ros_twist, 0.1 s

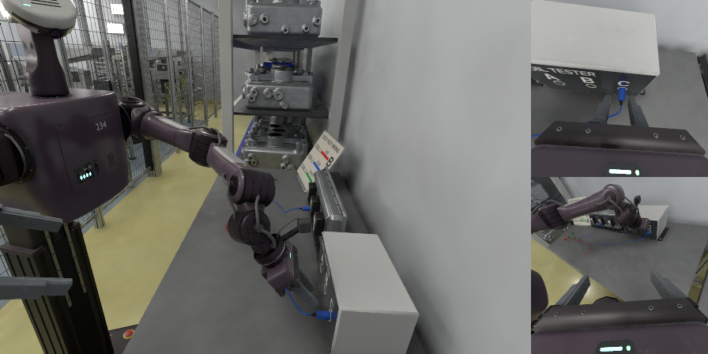R 333 -303 1173, 46 69 -56, 73 -65 -21, 110. L 685 -80 967, 63 10 -77, 17 -98 1, 31. Base. Camera 677 -549 1433, -19 90 -40, 97 22 3

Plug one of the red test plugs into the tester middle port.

right_twist: {linear: {x: 0.000, y: 0.000, z: 0.000}, angular: {x: 0.00, y: 0.00, z: 0.00}}
right_gripper: {position: 0.110}
left_twist: {linear: {x: -0.104, y: 0.205, z: 0.025}, angular: {x: -0.15, y: 0.13, z: 0.19}}
left_gripper: {position: 0.031}
cmd_vel: {linear: {x: 0.000, y: 0.000}, angular: {z: 0.00}}
